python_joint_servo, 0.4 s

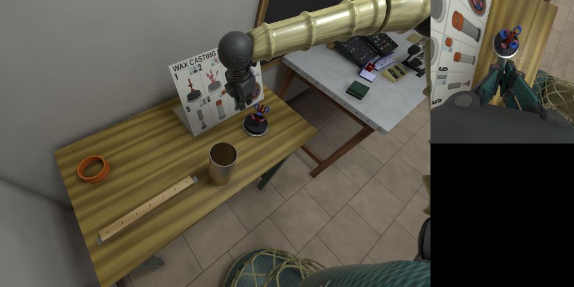R joints 127 46 56 111 103 95 -26, 672 -284 210, -6 -34 -94, -99 15 1, 4. Torso joints 589. Base. Camera 414 147 707, 35 -40 -85, -69 -72 6
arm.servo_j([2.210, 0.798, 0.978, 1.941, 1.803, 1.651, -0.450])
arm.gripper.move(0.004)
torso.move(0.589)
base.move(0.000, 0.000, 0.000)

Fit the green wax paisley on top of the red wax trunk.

arm.servo_j([2.273, 0.963, 0.924, 1.983, 1.728, 1.687, -0.578])
arm.gripper.move(0.000)
